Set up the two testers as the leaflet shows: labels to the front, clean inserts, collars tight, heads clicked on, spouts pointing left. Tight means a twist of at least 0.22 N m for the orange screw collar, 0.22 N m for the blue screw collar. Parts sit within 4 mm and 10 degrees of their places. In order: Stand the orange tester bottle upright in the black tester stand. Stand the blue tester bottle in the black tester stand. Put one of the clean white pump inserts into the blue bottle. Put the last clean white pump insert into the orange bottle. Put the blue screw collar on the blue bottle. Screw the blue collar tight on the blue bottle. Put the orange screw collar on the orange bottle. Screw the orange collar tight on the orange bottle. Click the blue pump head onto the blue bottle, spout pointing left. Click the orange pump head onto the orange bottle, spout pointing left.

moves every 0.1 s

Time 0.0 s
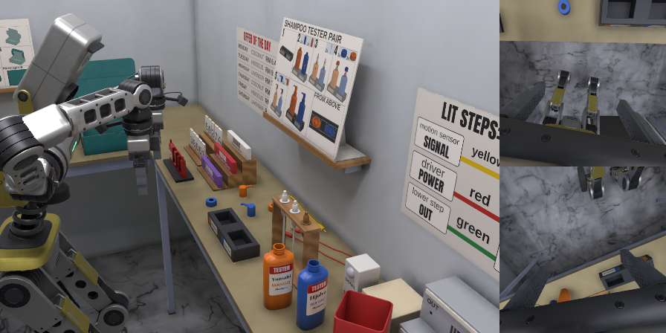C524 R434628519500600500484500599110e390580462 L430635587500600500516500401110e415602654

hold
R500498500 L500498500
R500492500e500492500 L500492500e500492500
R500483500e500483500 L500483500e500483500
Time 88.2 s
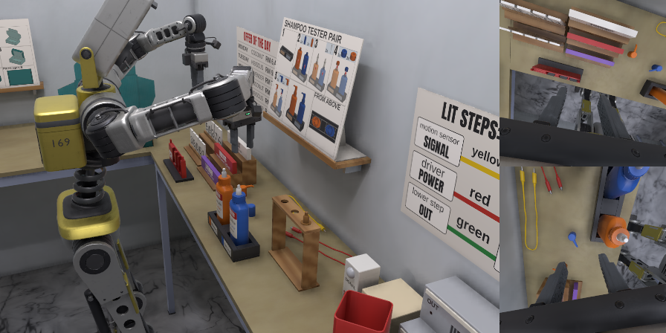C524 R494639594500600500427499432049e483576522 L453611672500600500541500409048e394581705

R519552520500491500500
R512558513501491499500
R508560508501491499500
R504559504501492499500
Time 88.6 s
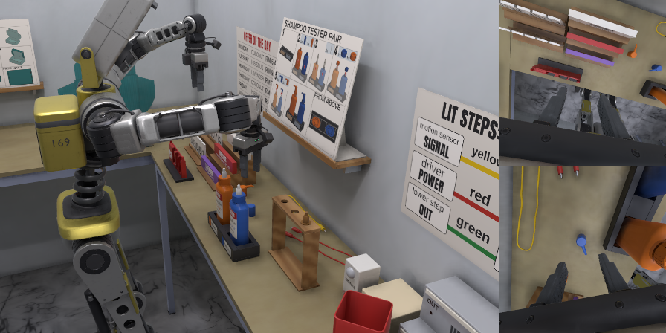C524 R499663599500600500436499423049e487588530 L453611672500600500541500409048e394581705

R502555502500493500500
R501543501500495500500
R500530500501496499500
R500515500501498499500
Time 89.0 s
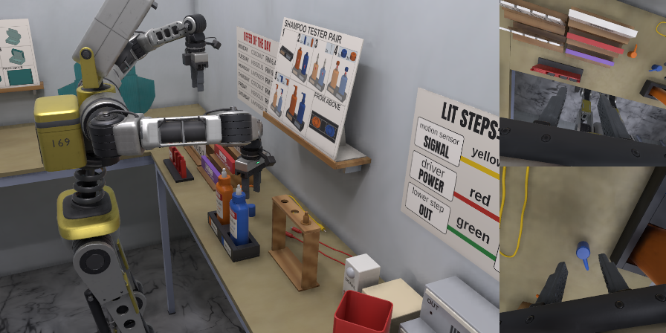C524 R499679600500600500442500419049e488598533 L453611672500600500541500409048e394581705

R499505499
hold
R500500500
R500501500
R500509500
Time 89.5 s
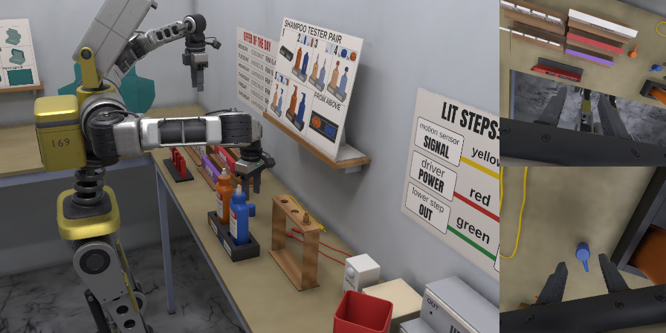C524 R499680600500600500442500419049e488599533 L453611672500600500541500409048e394581705

R500518500e500507505
R500524500e501509507
R500526500
R500524500
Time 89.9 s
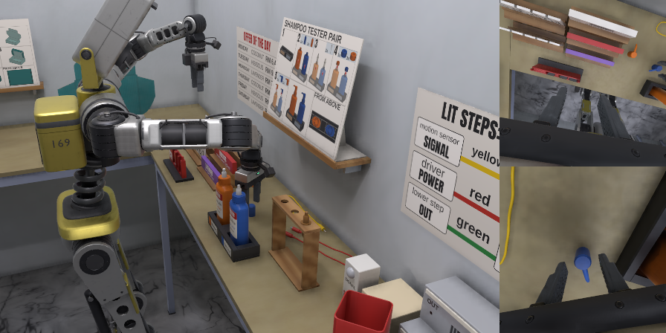C524 R499689600500600500442500419049e488603535 L453611672500600500541500409048e394582705

R500519500
R500511500
R500505500500500500464
hold
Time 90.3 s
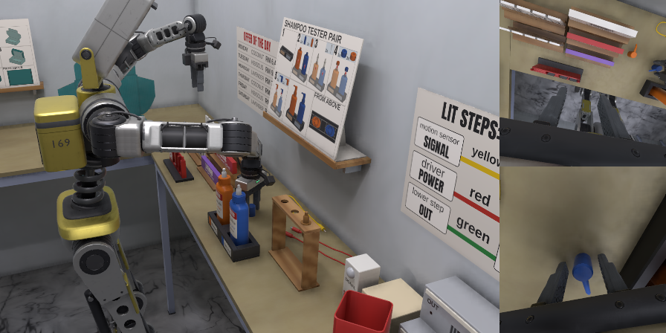C524 R499694600500600500442500419032e488606536 L453611672500600500541500409048e394582705

hold
hold
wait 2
R500487500500501500500
R500472500500503500500
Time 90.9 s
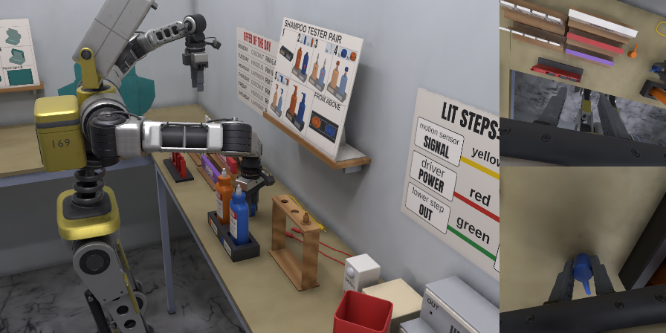C524 R499693600500600500441500419026e488606536 L453611672500600500541500409048e394582705

R500456499500506500500
R499446497500509500500
R499440493500511500500
R498441488499512501500
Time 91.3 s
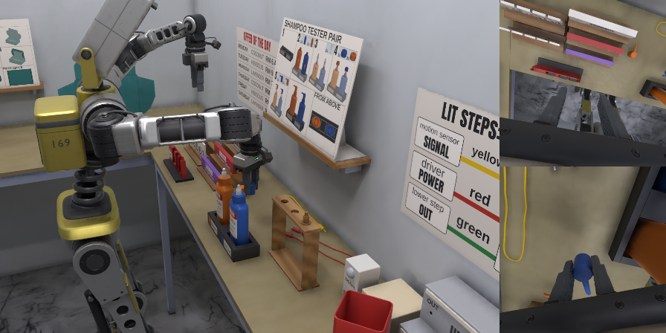C524 R499671598501600500432501427026e488594530 L453611672500600500541500409048e394582705

R496444480499512501500
R495447472500512500500
R493453462500513500500e487473459
R492460455500513501500
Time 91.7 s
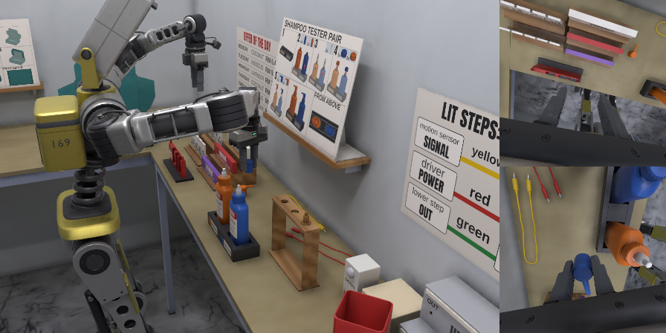C524 R497648587501600501420501440026e484582516 L453611672500600500541500409048e394582705

R491468449499513501500
R491475446499512501500
R490482444499511501500
R490488446499510500500
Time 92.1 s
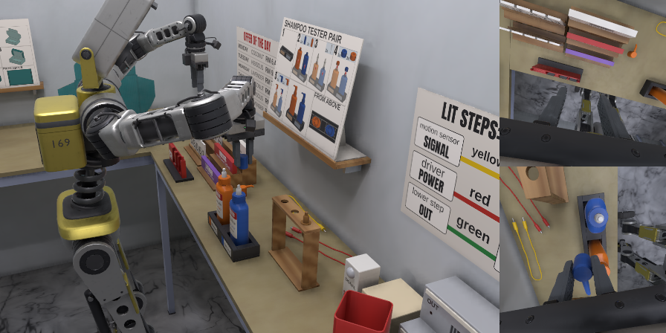C524 R493637565500600500410500456026e475579495 L453611672500600500541500409048e394582705

R493493458499507500500
R496496473500505501500
R498498486
R499499493499501500500
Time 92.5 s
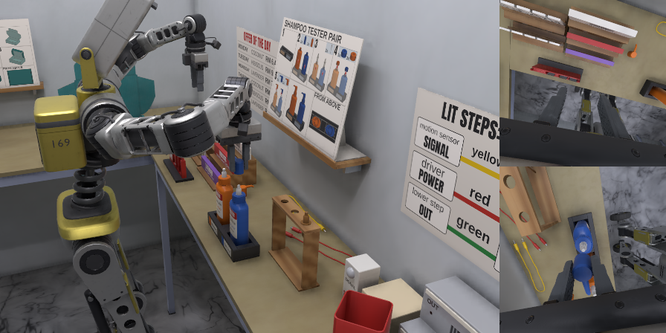C524 R490634552500600501407500463026e467583483 L453611672500600500541500409048e394582705

hold
hold
hold
R500510500
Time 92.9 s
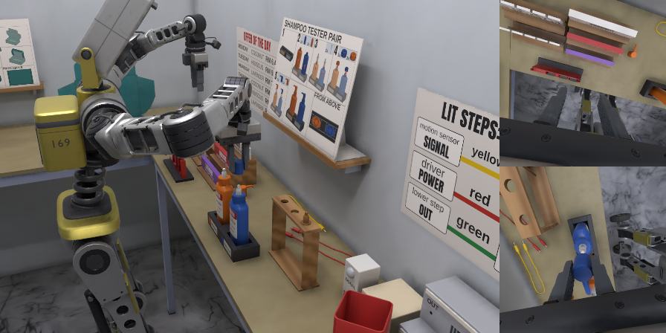C524 R490634551500600500407500463026e467583483 L453611672500600500541500409048e394582705

R500520500
R500524500
R500522500
R500518500
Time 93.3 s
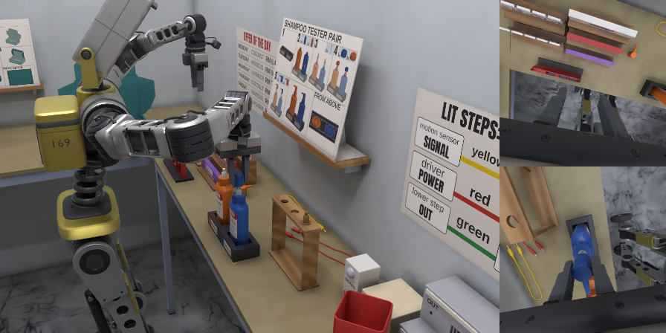C524 R490644551500600499407500463026e468586483 L453611672500600500541500409048e394581705

R500514500e500502499
R500512500e500501499
R500511500e501502500
R500512500e501502500
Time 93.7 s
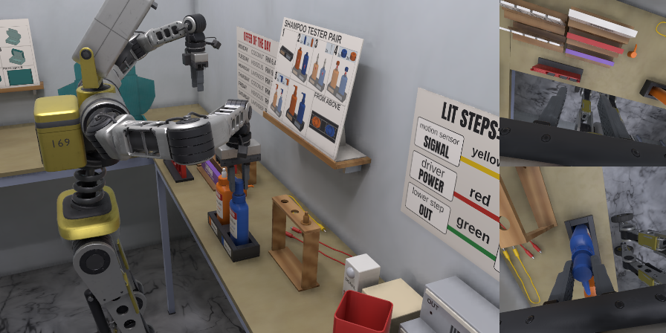C524 R490649551500600500407500463026e468587483 L453611671500600500541500409048e394581705

R500511500
R500507500
hold
R500507499
hold
R500506500
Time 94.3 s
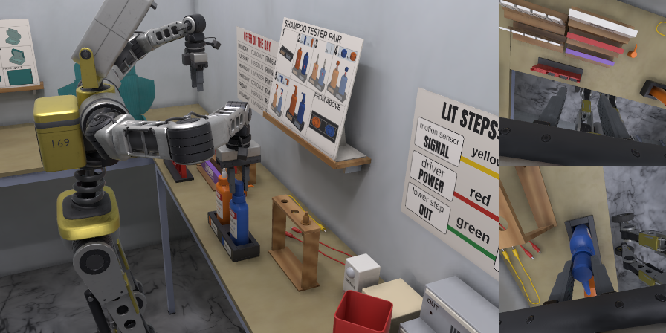C524 R490650551500600500407500463026e468587483 L453611672500600500541500409048e394582705

R500502500
R500497500
R500496500
hold
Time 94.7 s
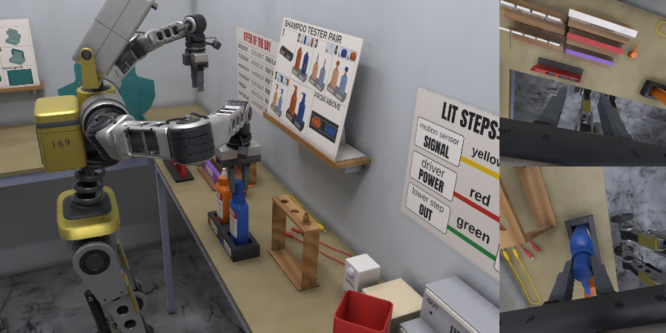C524 R490649551500600500407500463026e468587483 L453612672500600500541500409048e394582705

hold
hold
R500502500
R500503500500500500517
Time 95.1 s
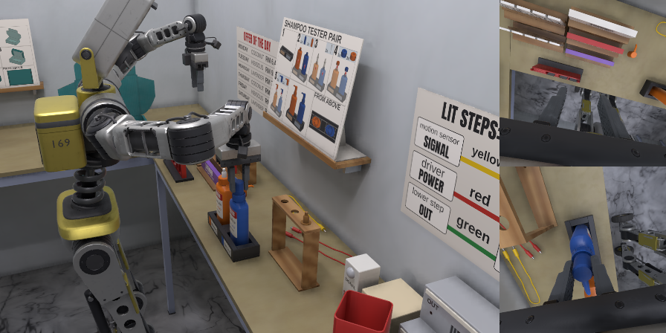C524 R490649551500600500407500463026e468587483 L453611672500600500541500409048e394582705

hold
R500501500
hold
R500498500 L501501499
R500487500 L507506493500497500500
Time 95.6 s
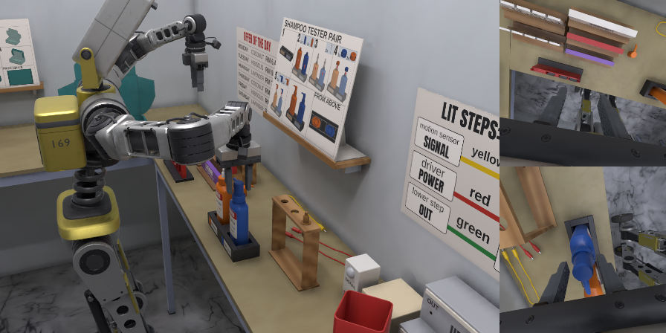C524 R490649551500600500407500463043e469587483 L453612671500600500541500409048e395582705

R501476497500500500516 L515513485500493500500
R508472482 L524525478500491500500
R516473466500500500530 L529536472500490500500
R522480454 L531542469500490500500
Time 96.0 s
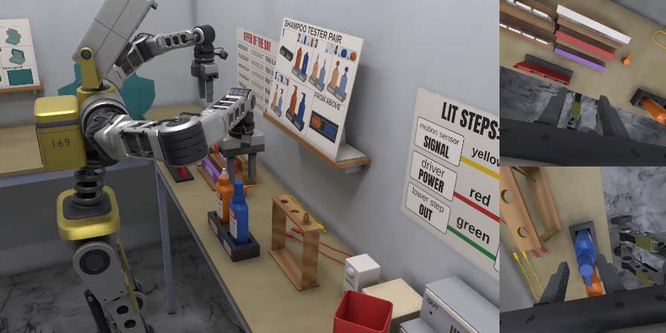C524 R493639544500600500407500463043e464587478 L463621663500600500551500414048e404583702

R525487449500500500540 L531544470500490500500
R525491448500500500537 L531545471500489500500e534509483
R523492452500500500512 L530545471500489499500
R518494462 L530545471500490499500
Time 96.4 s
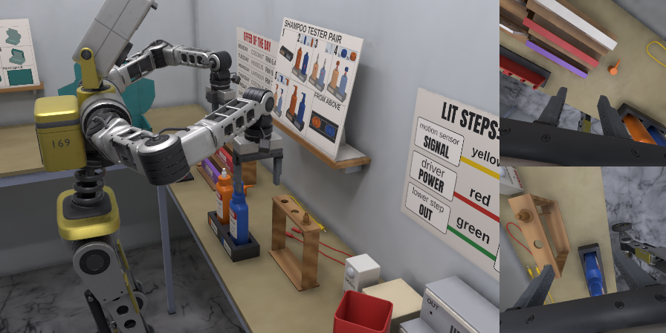C524 R504634522500600501407500463090e455592470 L476640650500600501564501423048e419587695

R513497473 L529547472500490499500
R507499486 L528549474500490499500
L525550476499490499500
L522551480499490499500
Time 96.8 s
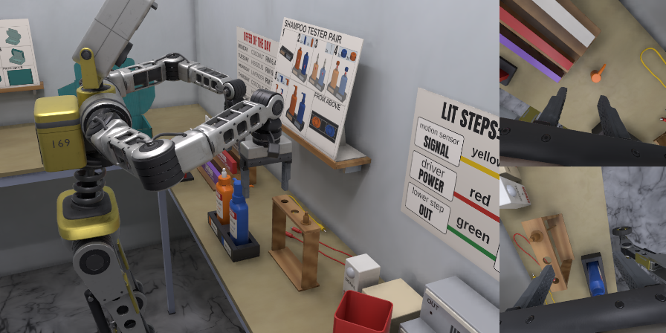C524 R507633515500600501407500463090e454593469 L487661638500600500575501433048e432597685

L518550484500490499500
L511541490500492499500
R500500500 L505529496500495500500
L502515500
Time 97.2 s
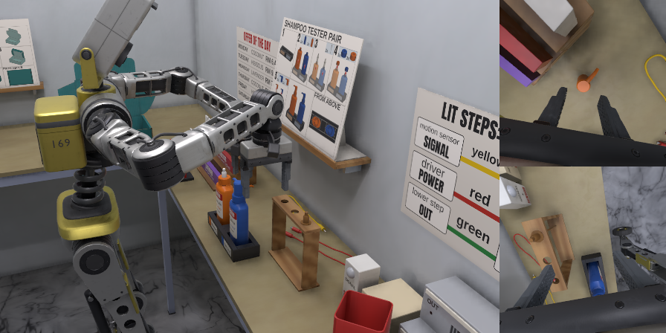C524 R507633515500600500407500463090e454593469 L492678634500600500582501442048e438606678

L501505500500499499500
hold
L500500500
L500501500
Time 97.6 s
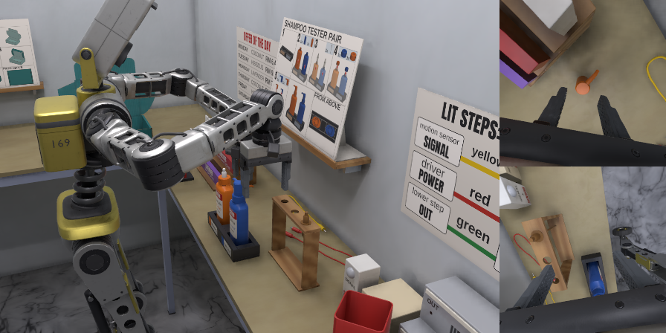C524 R507633515500600500407500463090e454593469 L492680634500600500582500443048e438607678

L500509500500499500500
L500518500
L500525500500499500500
L500526499
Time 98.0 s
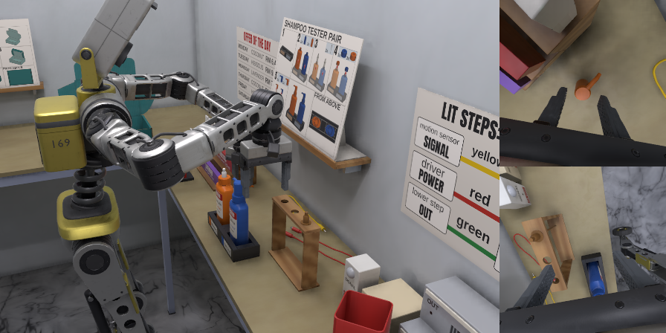C524 R507633515500600500407500463090e454593469 L492686634500600500583500444048e438610677

L500524500
L500518500
L500511500500500500500
L500505500500500500465
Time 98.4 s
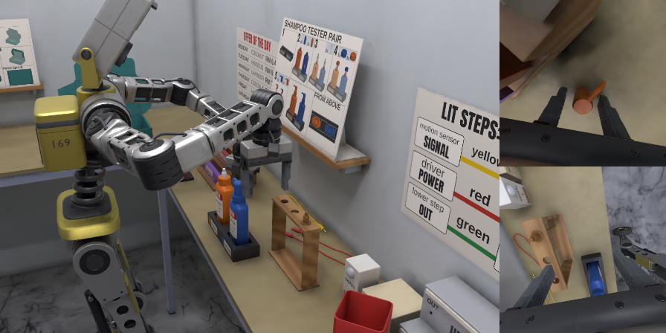C524 R507633515500600500407500463090e454593469 L492694633500600500583500444048e438615675

hold
hold
L500500500
hold
hold
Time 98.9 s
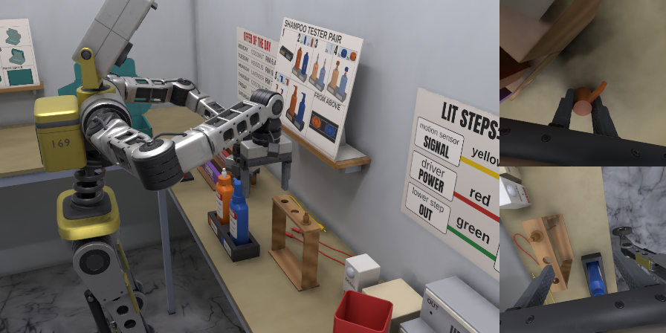C524 R507633515500600500407500463090e454593469 L492695634500600500583500444026e438615675

L500488498500498500500
L499475494500493500500
L496464483500485500500e504478499
L493459471500477500500
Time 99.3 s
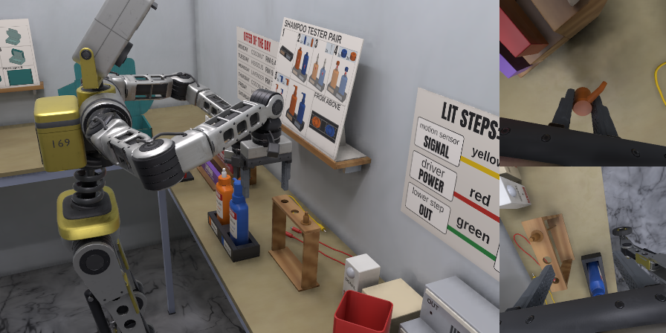C524 R507633515500600500407500463090e454593469 L491683629501600500591500458026e439610675

L491456463500473500500
L490457461500472501500
L491457460500472501500
L491457460499472500500
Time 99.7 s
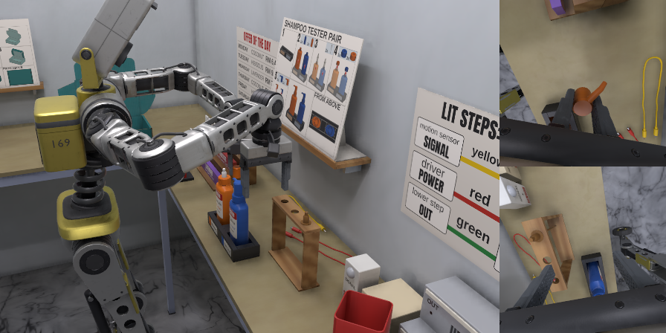C524 R507633515500600500407500463090e454593469 L487664612500600501600500498026e443600669

L491458460499471500500
L490459460500471500500
L490459459500471500500
L490459458500471500500
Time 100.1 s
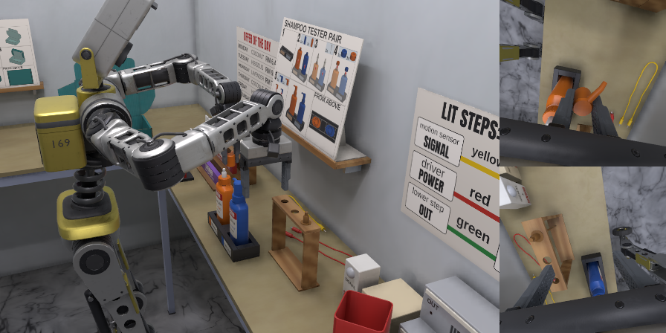C524 R507633515500600500407500463090e454593469 L483647595500600500592500540026e446591659

L491461459500470500500
L491466461500470500500
L493479471500475500500
L496491482499482500500
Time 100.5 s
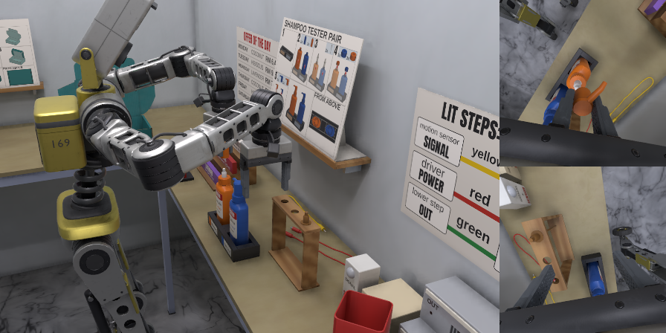C524 R507633515500600500407500463090e454593469 L479635580500600501570499572026e447582645

L498498491499489500500
L499499495500495500500
L500500498500498500500
hold
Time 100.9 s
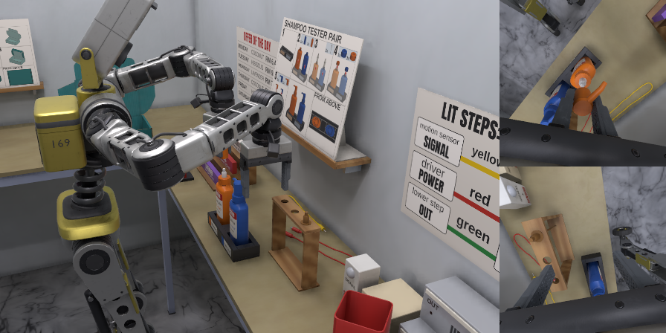C524 R507633515500600500407500463090e454593469 L479634578500600500564500577026e448581643

hold
hold
L499510499500501500500
L499519499500502500500
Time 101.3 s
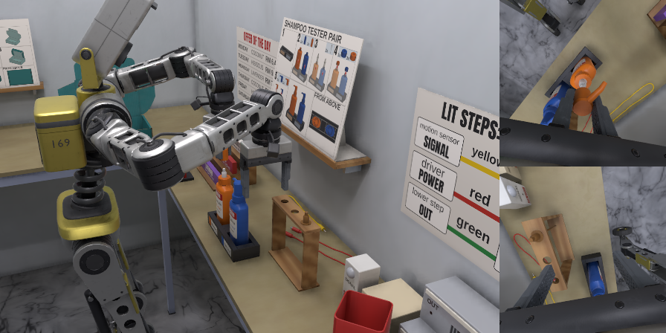C524 R507633515500600500407500463090e454593469 L479637578500600500565500576026e448582643

L500524500
L501522500
L500518500
L500514500
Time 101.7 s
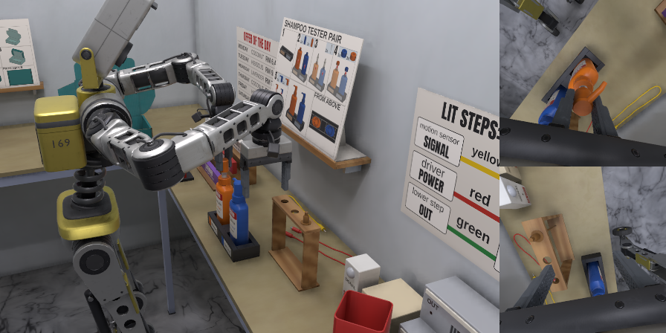C524 R507633515500600500407500463090e454593469 L479646578500600500565500576026e449587644

L500512501
L500511500
L500511500
L500511500
